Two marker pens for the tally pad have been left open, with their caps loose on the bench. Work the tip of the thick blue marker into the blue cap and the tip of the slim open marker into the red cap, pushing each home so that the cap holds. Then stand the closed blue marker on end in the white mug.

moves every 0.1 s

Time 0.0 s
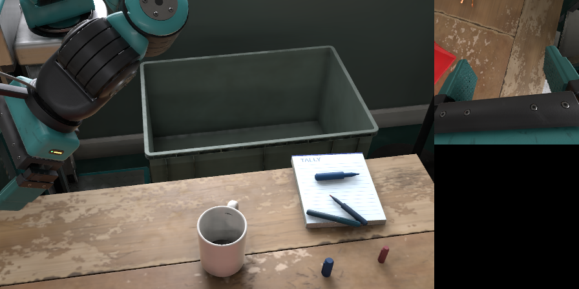C544 R427609352427565480452473584094e451542419

hold
R503501502498502499500
R509504504495505497495
R518509509491509494500
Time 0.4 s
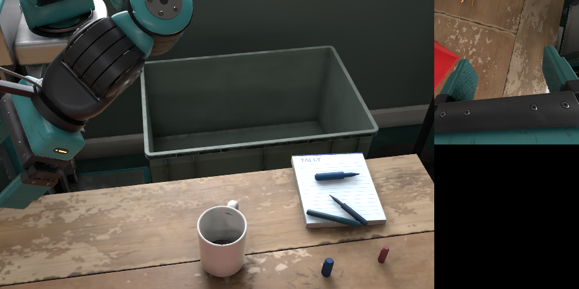C544 R430611353428566480456478587089e452542420

R527513513487514492494
R536517517482520489500
R544521521478525486497
R547522523477527486500
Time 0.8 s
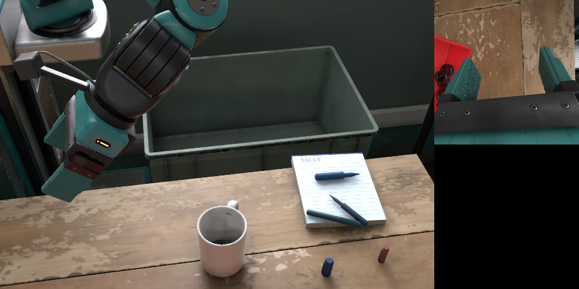C544 R446618361434573482484510598082e457542423

R549523524478529486496
R549524524478530485500
R549523524479530485497
R550524524480531485500
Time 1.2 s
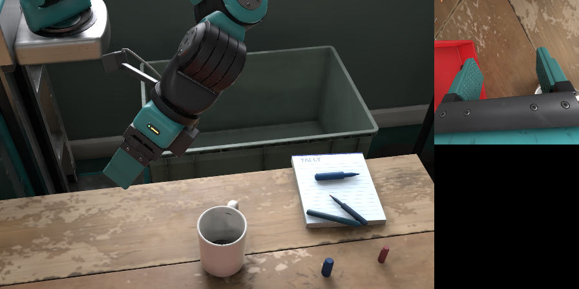C544 R467628371442580484529539587075e465544427

R550524523480533486496
R549523523481533486500
R549523523482533486496
R548523523484533486500
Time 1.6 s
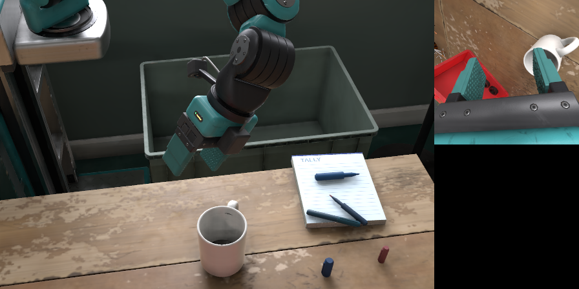C544 R485637379450586487567548556067e473548431

R550524524485534487497
R550523524485535487500
R551523523486536487496
R550523523487537487500
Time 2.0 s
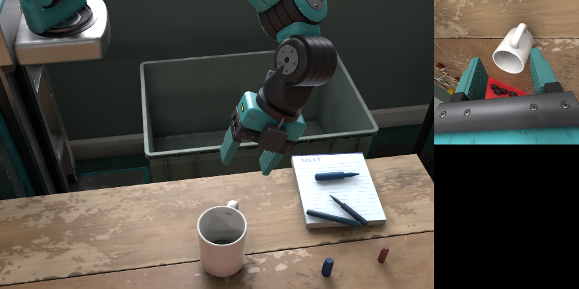C544 R508648390461592490592539498060e481554434

R550523523488537488496
R551523523489537488500
R551523523490537488497
R550523524491538489500
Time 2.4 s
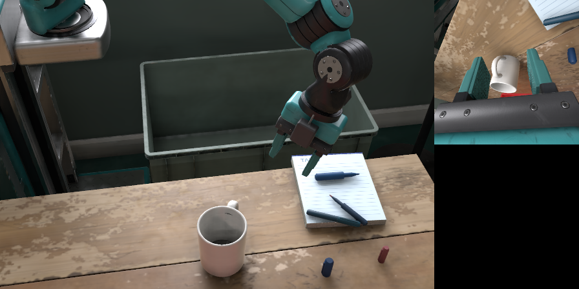C544 R529657400472596494581520445053e489564437

R549523523492538489496
R550523523493538489500
R549522522495537490500
R546521521496535491500
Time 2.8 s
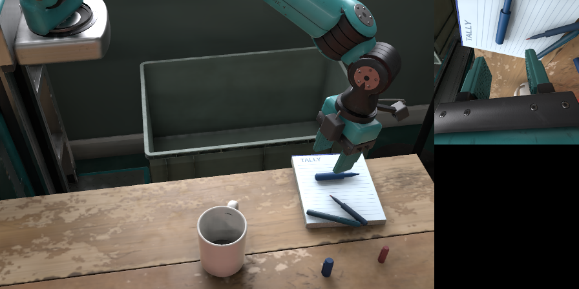C544 R549667410482598497542505409049e496577440

R540519518497531492500
R532514514498525493500
R522510509499517495500
R513505504499509497500
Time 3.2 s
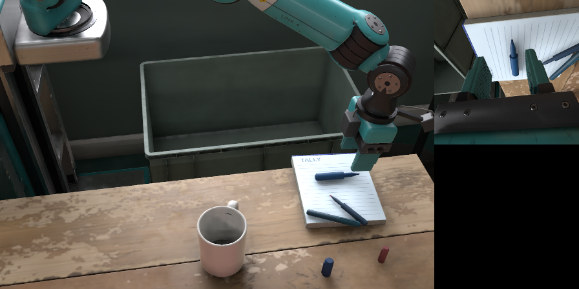C544 R561672416489599499511500401049e500589442

hold
R501500500
hold
R500500500500500500491
R497501499500501501500
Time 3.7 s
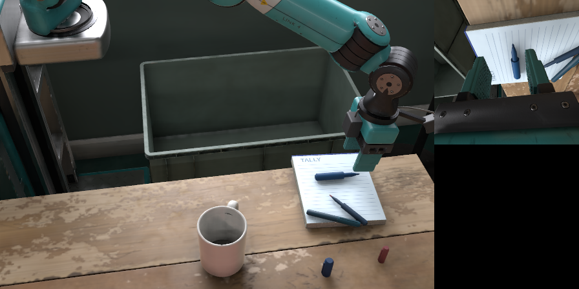C544 R562672416489599499511500401049e501591443

R493503497500501503483
R486507495500501507500
R481512492499501510500
R481514493499501509500
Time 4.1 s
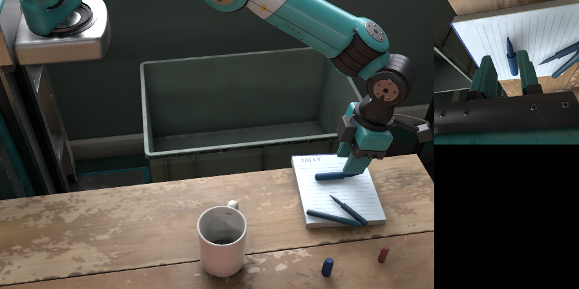C544 R556675414481598499509500400032e501594442

R486515495499501507500
R492512498
R497509500
R499504500
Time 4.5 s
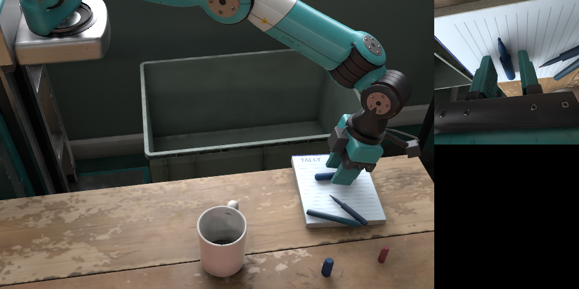C544 R553680412475597498508500400032e502598443

hold
hold
R500499500500500500468
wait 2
R500500500
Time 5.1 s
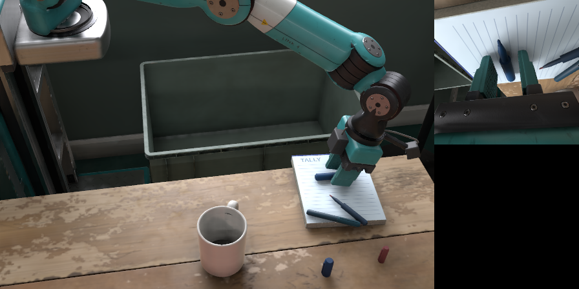C544 R552681412475597498508500400032e502599443

hold
hold
hold
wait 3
R500496500
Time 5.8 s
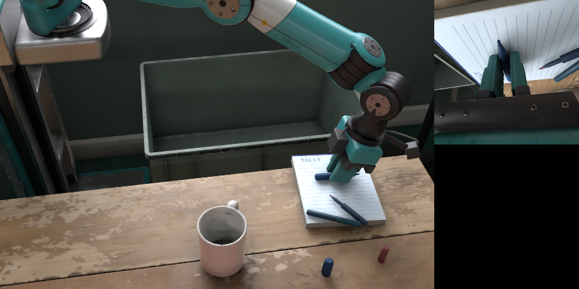C544 R552681412475597498508500400014e502599443

R500491500500499500500
R498487498500493500500
R496486495500486500500
R493486492499476500500
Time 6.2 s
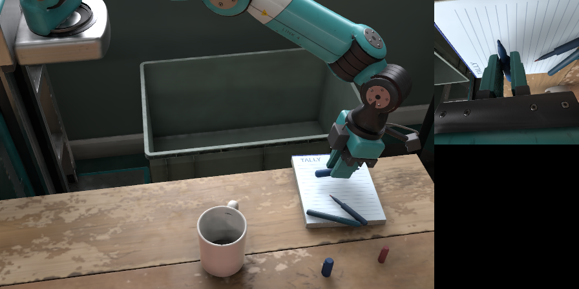C544 R552676411475597496518500402014e501594443

R490489489499468500500
R488493485498459502500
R486497482497452504500
R485499482496449507500
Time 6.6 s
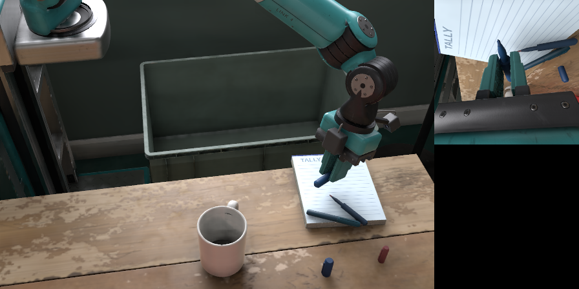C544 R548673406479596483561499421014e500583444

R485498482495449509500
R486498482495449512500
R487498481494450514500
R488499480493452517500
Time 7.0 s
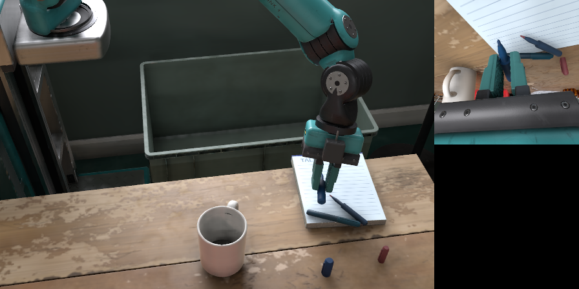C544 R541673398487591461599510491014e498576445

R489498480492453519500
R490498480491454521500
R490497480490455523500
R491498480489457526500
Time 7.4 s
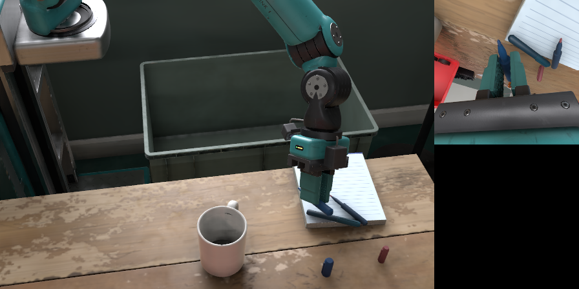C544 R536672389493582443577540549014e497575445

R491497480489458528500
R491498480488460530500
R490497480487461532500
R491498480486463534500
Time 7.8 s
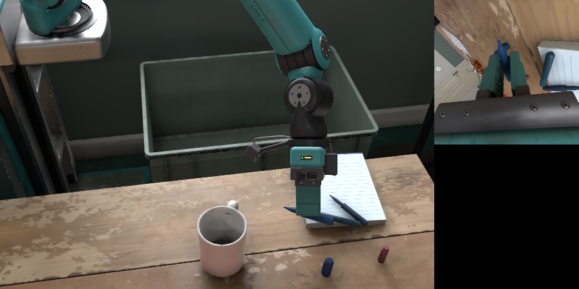C544 R533671381499569428515571568014e498577444

R492497479485465535500
R493497478485467537500
R493497477484469539500
R494497477483472539500
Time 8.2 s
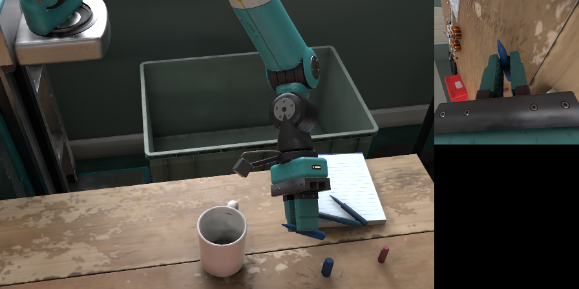C544 R530670372504555417453575547014e498582441

R495498477483474540500
R495497477482477541500
R495498478482479541500
R496502481484484536500
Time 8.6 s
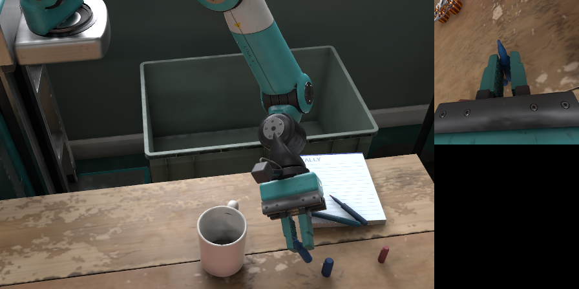C544 R528669363509537408408539507014e498591437

R497506485487488529500
R498509491492493519500
R498510495496496510500
R499510498498498504500
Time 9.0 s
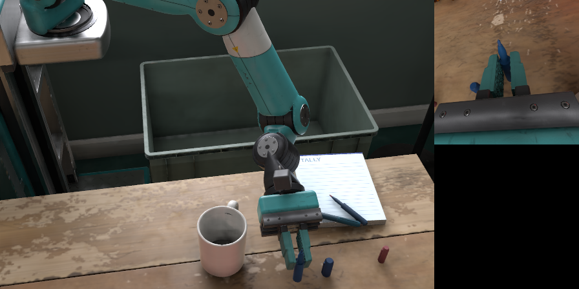C544 R526672357512526404401501488014e498599434

R500508499
hold
R500501500
hold
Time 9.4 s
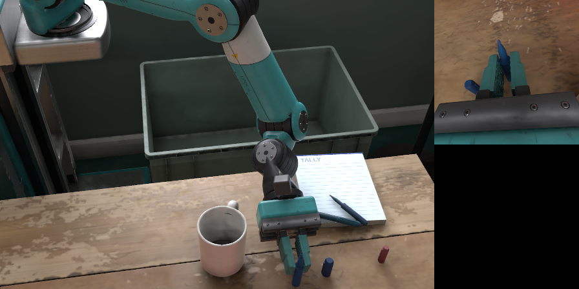C544 R526674357512525404401500488014e498602434

hold
R500501500
R500503500
R500504500
R500504500
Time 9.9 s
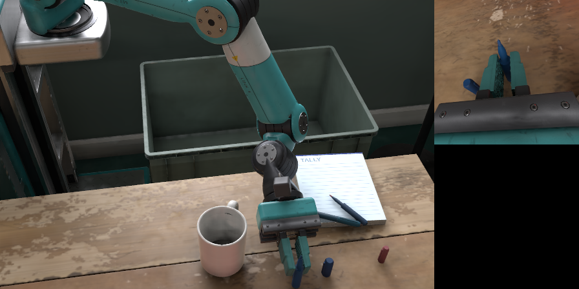C544 R526675357512525404401500488014e498603434

R500505501
R500505501
R500500500
hold
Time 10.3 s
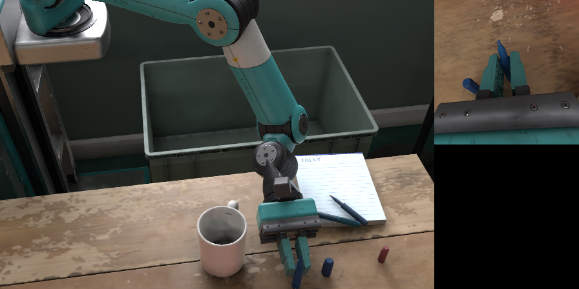C544 R526675357512525404401500488014e498604434

hold
hold
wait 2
R500500501500500500520
hold
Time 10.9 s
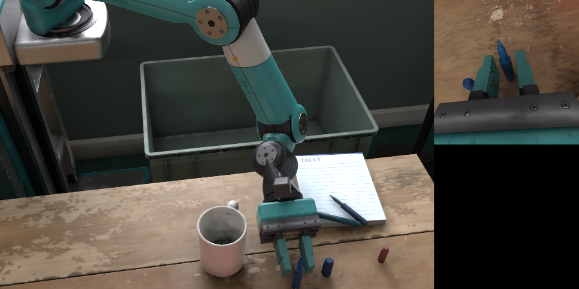C544 R526676357512525404401500488033e498603434

hold
hold
R499499501
R499497505
R499495510502500501500
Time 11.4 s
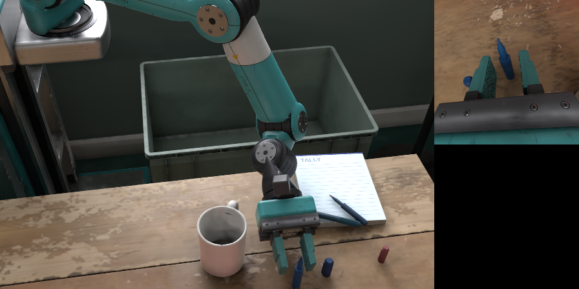C544 R526675358512526404401500488034e499602435

R500494515506500501503
R502493518511500501505
R505493519516501502500
R510492515521501503503
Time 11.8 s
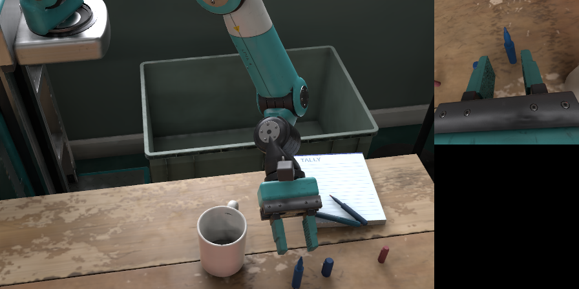C544 R527673365511539409401500488039e499591438

R517493510526501504500
R521494505526500503500
R523494501523500503500
R520495499518500502500
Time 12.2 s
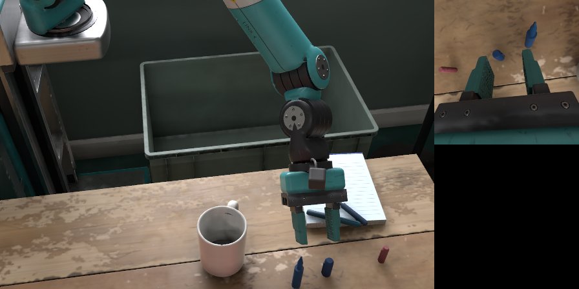C544 R536670367507571430401499489042e494578435

R516496498513500501500
R510498498508499501500
R504499498
hold
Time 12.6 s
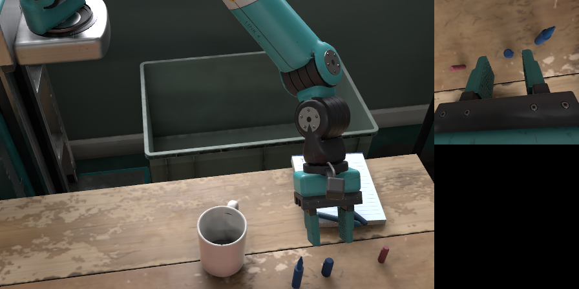C544 R540669367507577437401499488042e493578433

hold
R500504499500500500494
R500510497500500500490
R500517495
R500520494
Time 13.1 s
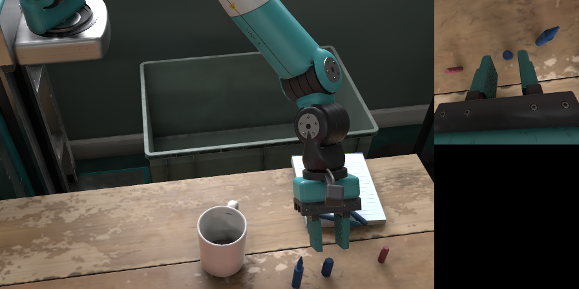C544 R540673365507577437401499488032e494581432

R500520493500500499500
R500518494
R500513496
R500509498
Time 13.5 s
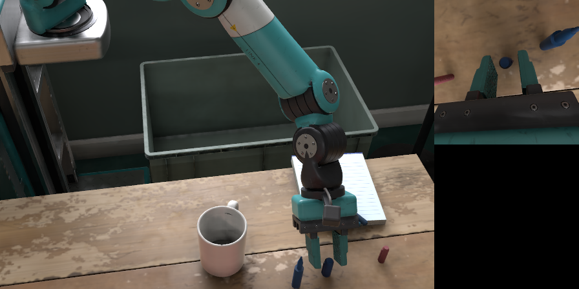C544 R540680363507577437401500488032e494588430

hold
hold
R500500500
R500500500500500500469
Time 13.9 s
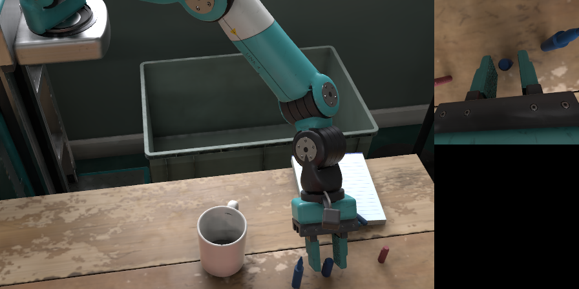C544 R540681363508577437401500488032e494589429

R500500500
hold
hold
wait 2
R500494500
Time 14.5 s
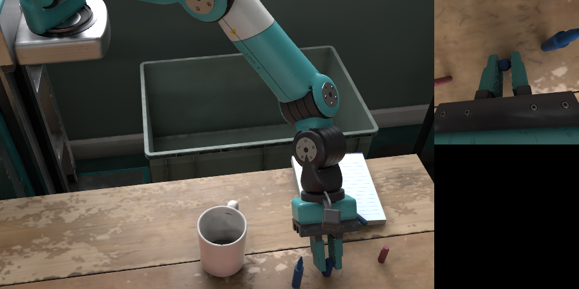C544 R540681363508577437401500488016e494589429

R500486500
R499475500
R497466499
R490461496
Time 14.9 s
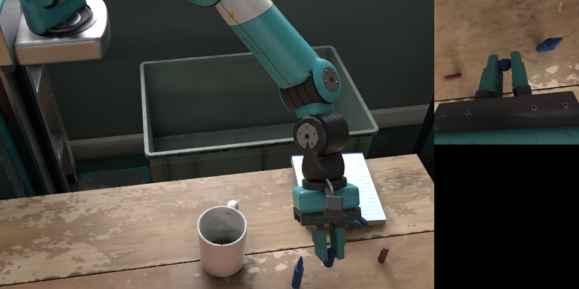C544 R539672363508577437401500488016e493582430

R483459492
R477466490
R475477489
R479489491
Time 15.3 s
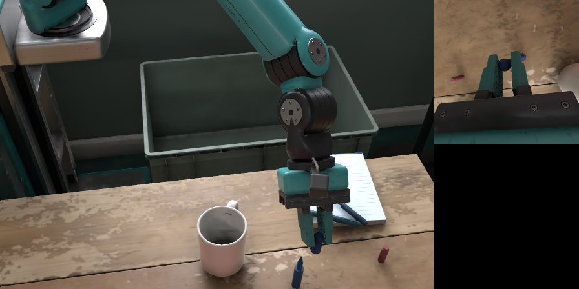C544 R531658359508577437401500488016e486568428

R484496493
R491501497
R496504499
hold
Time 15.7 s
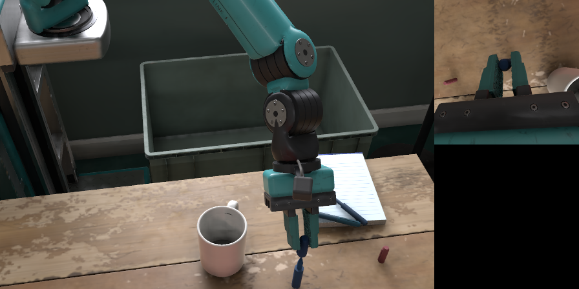C544 R526658357508577437401500488016e484565427

hold
hold
hold
R500501500
R500504500
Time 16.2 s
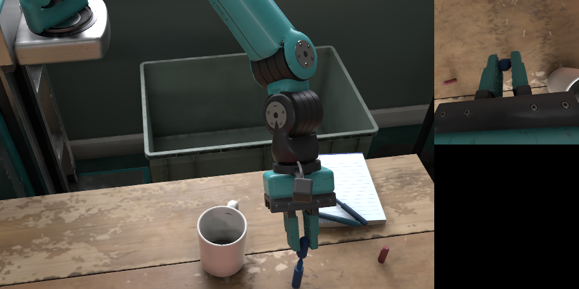C544 R526658357508577437401500488016e484566427

R500505499
R500506500
R500505500
R500505500
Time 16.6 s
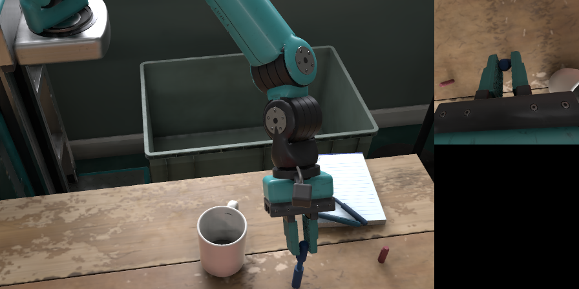C544 R526661357508577437401500488016e484568426

R500505500
R500506500
R500506501
R500506501
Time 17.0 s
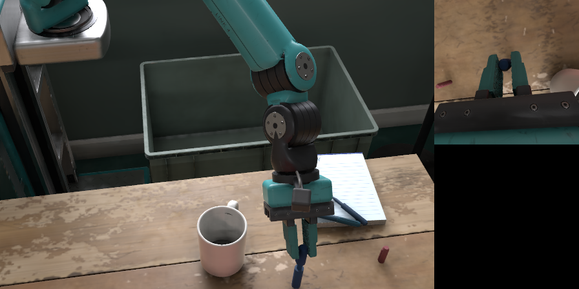C544 R526663357508577437401500488016e485569426

R500506500
R500505500
R500505500
R500505500
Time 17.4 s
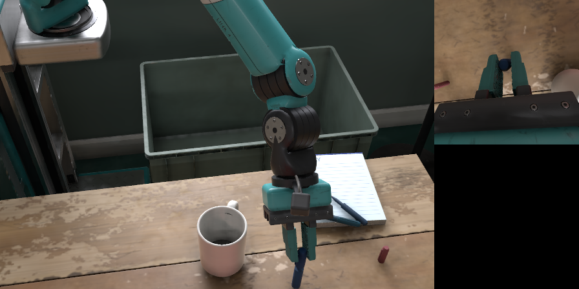C544 R526666357508577437401500488016e486571425

R500506500
R500506500
R500506500
R499506501
